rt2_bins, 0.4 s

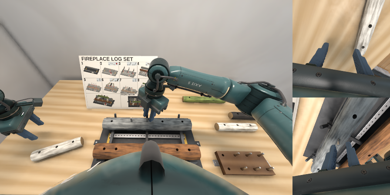R 373 2 142, -12 13 -98, -69 -72 -1, 23. L 316 474 101, 1 0 -100, -95 -30 -1, 58. Base. Head 2 46. Camera 110 3 527, 69 2 -72, 3 -100 0

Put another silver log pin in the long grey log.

0 100 59 132 127 129 128 198 128 128 128 128 128 128 120 128 128 128 128 128
